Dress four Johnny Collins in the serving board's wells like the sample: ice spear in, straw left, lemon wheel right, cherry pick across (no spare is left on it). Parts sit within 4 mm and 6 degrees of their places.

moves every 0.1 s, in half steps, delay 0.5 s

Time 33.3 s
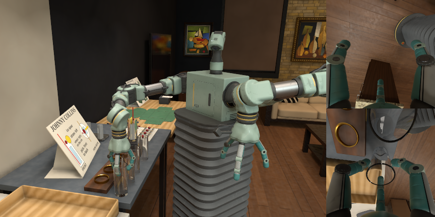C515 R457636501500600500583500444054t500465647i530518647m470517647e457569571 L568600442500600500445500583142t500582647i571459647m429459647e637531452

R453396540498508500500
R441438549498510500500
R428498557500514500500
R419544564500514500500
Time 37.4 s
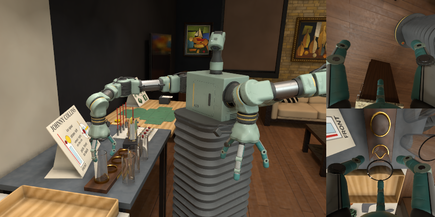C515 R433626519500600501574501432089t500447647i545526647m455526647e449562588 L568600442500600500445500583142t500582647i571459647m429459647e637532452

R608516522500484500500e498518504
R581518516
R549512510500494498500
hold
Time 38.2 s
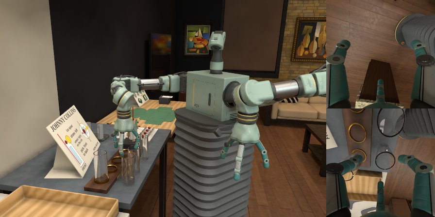C515 R461624524500600500582500443091t500446646i546527647m454527647e447563593 L568600442500600500445500583142t500582647i571459647m429459647e637531452

R503508504i496498500m504498500
R506520503t500505500
R506530503t500505500i496498500m504498500
R506542503498498502500t500505500i496498500m504498500
R504548502t500505500i496497500m504497500
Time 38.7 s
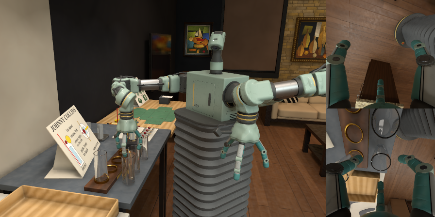C515 R462624524500600500583500444090t500447646i546527647m454526647e447563593 L568600442500600500445500583142t500582647i571459647m429459647e637531452

R503550504t500505500i496497500m504497500
R501546504500500500500t500505500i496497500m504497500
R501538504t500505500i495498500m505498500
R500526502t500506500i495498500m505498500
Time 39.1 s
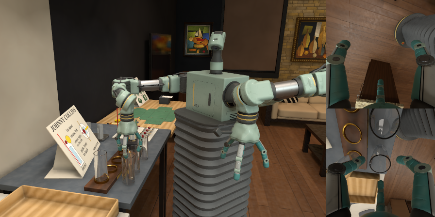C515 R463628524500600500583500444079t500454647i541524647m459524647e447566593 L568600442500600500445500583142t500582647i571459647m429459647e637531452

Rt500506500i495497500m505497500
R500506502t500502500i495497500m505497500
Rt500499500i495497500m505497500
Ri495497500m501499500
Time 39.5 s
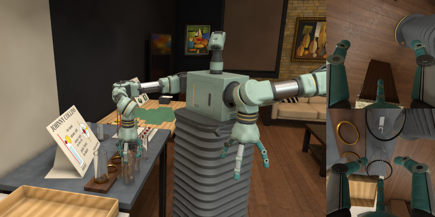C515 R463635524500600500583500444068t500460647i537521647m463521647e448571593 L568600442500600500445500583142t500582647i571459647m429459647e637531452

Ri495497499
Rt500503499i498499499m503499499
Rt500507498i494496497m509496497
Rt500512497i489494496m514492495
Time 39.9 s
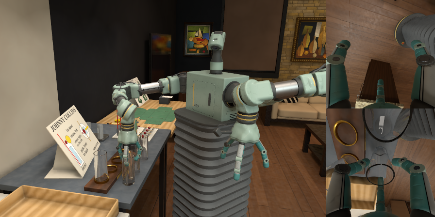C515 R463638524500600500583500444058t500462647i531518647m468518647e448572593 L568600442500600500445500583142t500582647i571459647m429459647e637531452

R502496502t500513497i485492495m516491495
R502488502
R502478502
R499452504
R497426506500498500500m515490495
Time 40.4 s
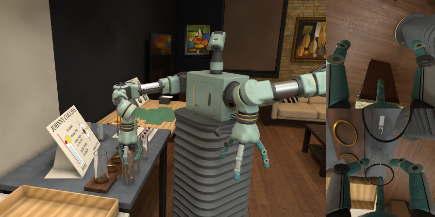C515 R463638524500600500583500444055t500463646i529517646m469518646e448572593 L568600442500600500445500583142t500582647i571459647m429459647e637531452

R495396509
R491374511500496500500
R486360514500494500500
R479356520500490500500
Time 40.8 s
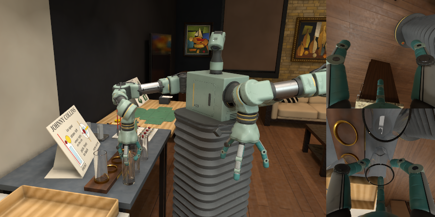C515 R463636524500600500583500444054t500464646i529517646m469518646e448571593 L568600442500600500445500583142t500582647i571459647m429459647e637531452

R466370530500484500500
R450396542500478500500
R432442556500472500500
R419490564500468500500
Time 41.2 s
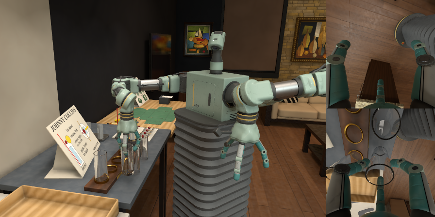C515 R462620525500600500584500446054t500464647i529517646m469517646e447560594 L568600442500600500445500583142t500582647i571459647m429459647e637531452

R415540568500466500500
R419574564500468500500
R428596557500470500500
R439598549500474500500
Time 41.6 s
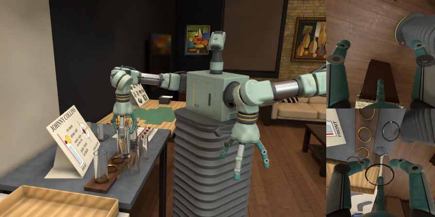C515 R456603530500600500589500454054t500464647i529517646m469517646e447548600 L568600442500600500445500583142t500582647i571459647m429459647e637531452

R455584539500480502500
R470562528500486502500
R484536518
R493516511
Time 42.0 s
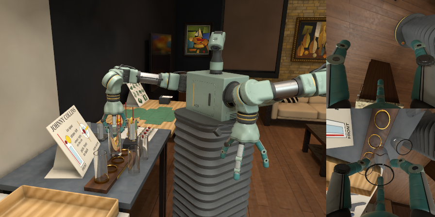C515 R443611539500600500595500470054t500464647i529517646m469517646e445552610 L568600442500600500445500583142t500582647i571459647m429459647e637531452

hold
hold
hold
R502496502
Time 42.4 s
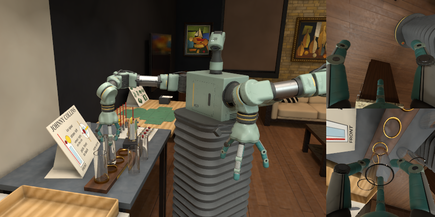C515 R437623544500600500598500478054t500464647i529517646m469517646e444558614 L568600442500600500445500583142t500582647i571459647m429459647e637532452

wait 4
R502496502
hold
hold
R504500502
R504504502
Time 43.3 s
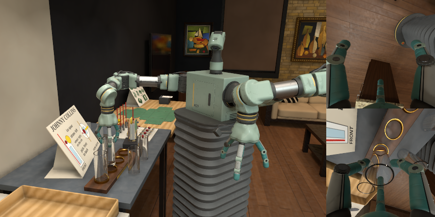C515 R437624544500600500598500479054t500464647i529517646m469517646e444559614 L568600442500600500445500583142t500582647i571459647m429459647e637532452

R506514503
R505520505
R505526505
R505528505
R503526504
R501524504
R502518502
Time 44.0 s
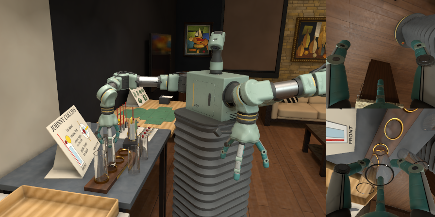C515 R437625544500600500598500479054t500464647i529517646m469517646e444560614 L568600442500600500445500583142t500582647i571459647m429459647e637532452

R500512502
R502506502
hold
hold
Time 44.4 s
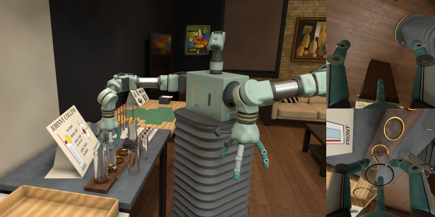C515 R438630544500600500598500479054t500464647i529517646m469517646e444563614 L568600442500600500445500583142t500582647i571459647m429459647e637532452

hold
R499498504t500509498i489495497m512493497
Rt500503499i496498499m504498499
Rt500499500i501500500m499500500
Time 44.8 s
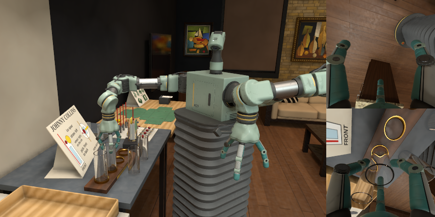C515 R438632544500600500598500479054t500464647i529517646m469517646e444564614 L568600442500600500445500583142t500582647i571459647m429459647e637532452

R502496502t500498500i502501500m498501500
R502490502t500497500i503501500m497501500
R502478502t500496500i503502500m497502500
R502458502t500488500i512507500m490506500
R505440505t500486500i515509500m487508500
R523428507500498500500i513507500
R547426510500494500500
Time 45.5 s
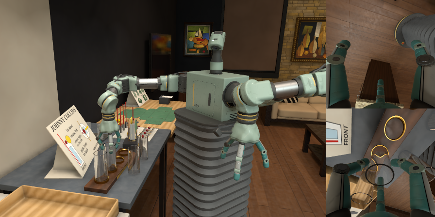C515 R438632544500600500598500479059t500461647i531518647m467519647e444564614 L568600442500600500445500583142t500582647i571459647m429459647e637532452

R583440515500488500500
R611462518500484500500
R626492520500480500500
R626516520500482498500
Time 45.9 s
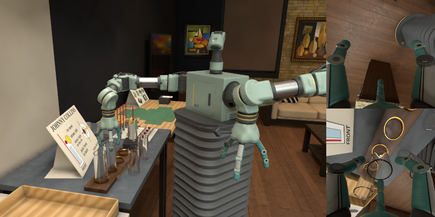C515 R438625544500600500598500479087t500448647i544526647m456526647e444560615 L568600442500600500445500583142t500582647i571459647m429459647e637532452

R603532517500484498500
R573536513
R541526507
R522516505
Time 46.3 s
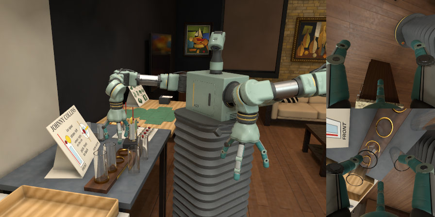C515 R452618546499600500599501486092t500446647i546527647m453527647e444556616 L568600442500600500445500583142t500582647i571459647m429459647e637532452

hold
hold
hold
hold
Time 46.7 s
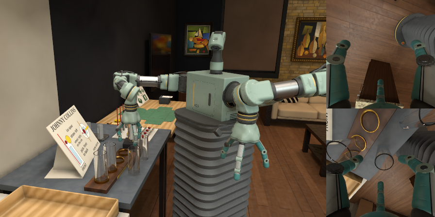C515 R465623547500600500600500492092t500446647i546527647m453527647e444560615 L568600442500600500445500583142t500582647i571459647m429459647e637531452

R501502504t500505500i496498500m504498500
R501508504
R503520504500498500500t500505500i496498500m504498500
R503532504t500505500i496498500m504497500
R504542502t500505500i496497500m504497500
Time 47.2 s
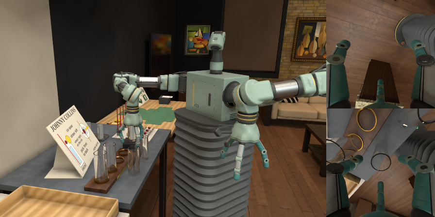C515 R467624547500600500600500493092t500446647i546527647m453527647e444560614 L568600442500600500445500583142t500582647i571459647m429459647e637531452

R504548502t500505500i496497500m504497500
R504548502t500505500i496497500m504498500
R502546502t500505500i496498500m504498500
R501538504t500505500i495498500m505498500
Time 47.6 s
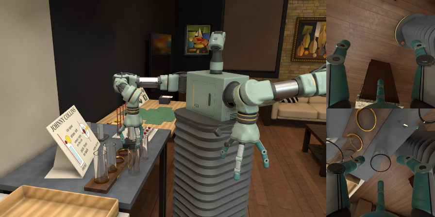C515 R467627548500600500600500493082t500452647i542525647m457525647e444562614 L568600442500600500445500583142t500582647i571459647m429459647e637531452

R502528502t500505500i495498500m505498500
Rt500505500i495498500m505497500
Rt500505500i496497500m504497500
Rt500499500i496497500m505497500
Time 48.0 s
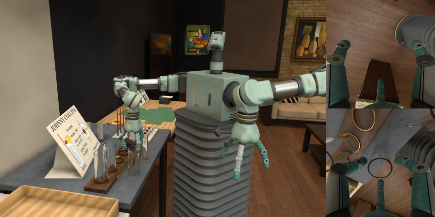C515 R467634548500600500600500494071t500458647i538521647m462522647e444567614 L568600442500600500445500583142t500582647i571459647m429459647e637531452

Rt500498500i496497500m505497500
Ri499499500m501500500
R499498504t500507499i495498499m504498499
R499498504t500513497i491495497m509495497
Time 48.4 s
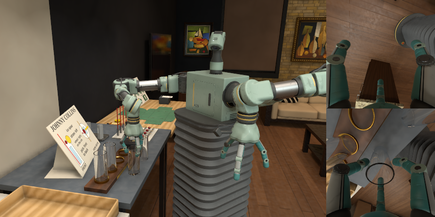C515 R467638548500600500600500494059t500463647i533519647m467519647e444569613 L568600442500600500445500583142t500582647i571459647m429459647e637531452

Rt500515496i486493495m514492495
Ri487492495
Rt500512497
R502492502
R502484502m513491495
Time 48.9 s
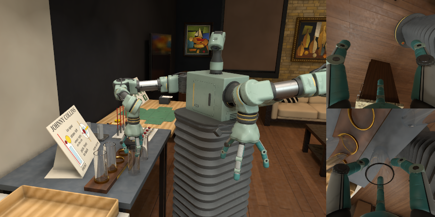C515 R467638547500600500600500494056t500463647i531517647m469518647e444569614 L568600442500600500445500583142t500582647i571459647m429459647e637531452

R499466504
R495442507
R481426520500504500500
R461418537500508500500
R434428558500512500500
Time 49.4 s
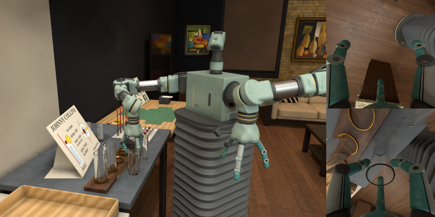C515 R467637548500600500600500494054t500465646i530518646m470518647e444569614 L568600442500600500445500583142t500582647i571459647m429459647e637531452

R412446577498516500500
R398468588500518500500
R398486590500518500500
R411498579500516500500i488491496
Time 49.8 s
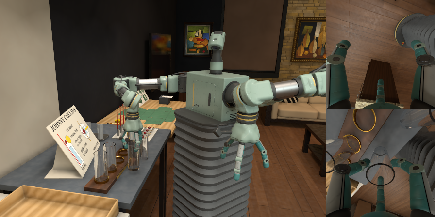C515 R465629549500600500600500492054t500465646i530517646m470517646e444563616 L568600442500600500445500583142t500582647i571459647m429459647e637531452

R434504560500512500500
R459506539
R479504522
hold
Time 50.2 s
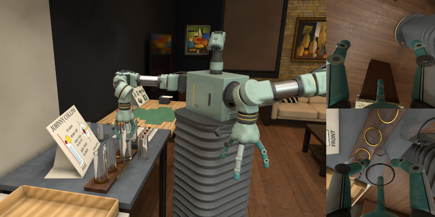C515 R451623561500600500599500484054t500465646i530517646m470517646e445559631 L568600442500600500445500583142t500582647i571459647m429459647e637531452

hold
hold
hold
R502500502
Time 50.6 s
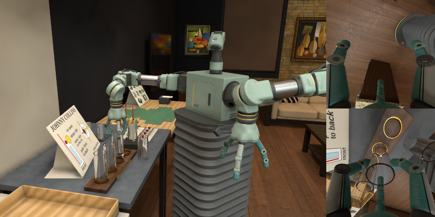C515 R443624568501600500598499479054t500464647i530517646m470517646e447560639 L568600442500600500445500583142t500582647i571459647m429459647e637532452

R502506500
R504514501
R504522501500500502500
R504526501m512491496
R504528502
R504526502
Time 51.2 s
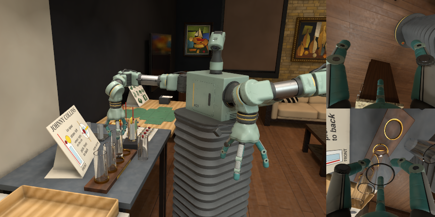C515 R442624569500600500598500479054t500464647i530517646m470517646e447560639 L568600442500600500445500583142t500582647i571459647m429459647e637532452

R502524502
R502518502
R502512502
hold
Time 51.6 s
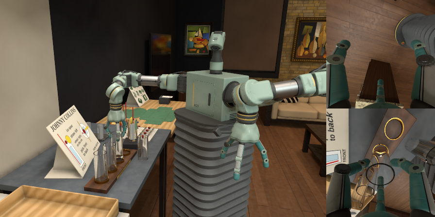C515 R443628568500600500598500479054t500464647i530517646m470517646e446562639 L568600442500600500445500583142t500582647i571459647m429459647e637532452

R500500502
hold
hold
R502498502i488491496m511490496
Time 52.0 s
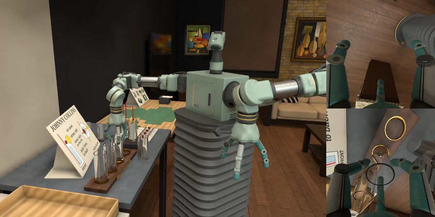C515 R443632568499600500598500479054t500464647i530517646m470517646e446564639 L568600442500600500445500583142t500582647i571459647m429459647e637532452

hold
R502500502t500509498i491493497m509492497
Rt500503499i497498499m503498499
Rt500499500i501500500m500501500
Rt500498500i502501500m498501500
R501498504t500497500i503502500m497502500
R501490504t500496500i504502500m496502500
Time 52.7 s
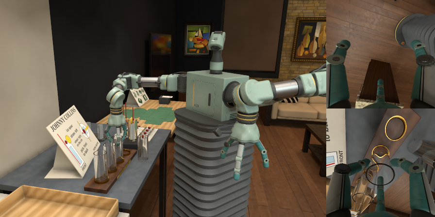C515 R443632568499600500598501479056t500463647i531517646m469517646e446564638 L568600442500600500445500583142t500582647i571459647m429459647e637532452

R502478502t500488500i510506500m490506500
R502458500t500485500i513508500m487508500
R502440496t500488500
R511428479
R521426458i503502500
R537436430e489458424
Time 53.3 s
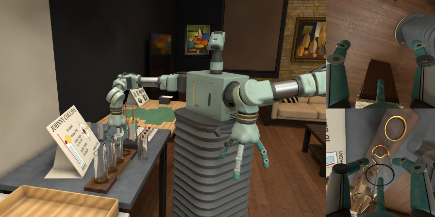C515 R443632568499600500598501479067t500458647i535520646m464520647e446564639 L568600442500600500445500583142t500582647i571459647m429459647e637532452

R548450411e489468400
R545466413502500500500
R539478428
R524488455
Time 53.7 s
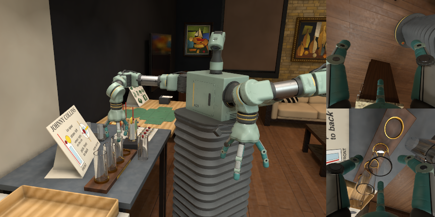C515 R444623566499600500598501479091t500446647i546526646m454526646e446559637 L568600442500600500445500583142t500582647i571459647m429459647e637531452

hold
hold
hold
hold
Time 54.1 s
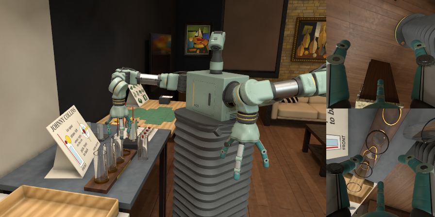C515 R450616553499600501598501479092t500446647i546527647m454527646e444555623 L568600442500600500445500583142t500582647i571459647m429459647e637531452

R502498502
B500499500
B496493500
B489482499
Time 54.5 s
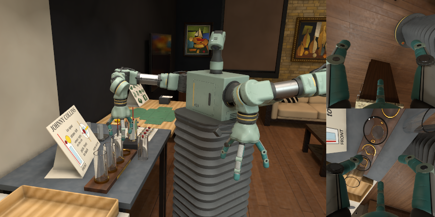C515 R451616550499600501598501479092t500446647i546527647m454527646e444555620 L568600442500600500445500583142t500582647i571459647m429459647e637531452

B481469499
B475457498
B470449498
B468445497
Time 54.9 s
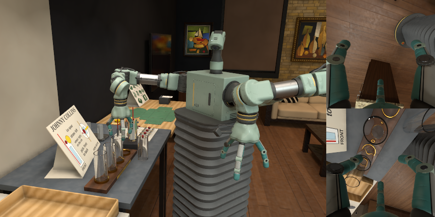C515 R451616550499600501598501479092t500446647i546527647m454527646e444555621 L568601442500600500445500583142t500582647i571459647m429459647e637531453

B468445497
B470449497
B475458498
B482469499
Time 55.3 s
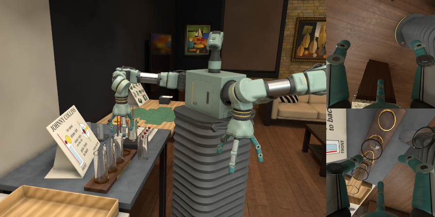C515 R451616569499600501598501478092t500446647i546527647m454527646e444555641 L566600461500600500445500584142t500582647i571459647m429459647e636531470

B490482499
hold
hold
hold
